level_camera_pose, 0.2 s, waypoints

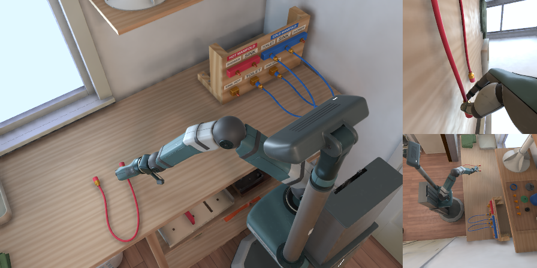R -382 1239 775, -34 74 58, -90 -7 -44, 0, tips 14 36 124, 16 58 125, 6 44 68. Base. Camera 1273, -4 79 61, 100 5 0
R404810444466574558410493456000t500500500i500500500m500500500 B500500500

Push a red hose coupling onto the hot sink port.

R413805450470572562410499457000t503517494i503484494m500500498
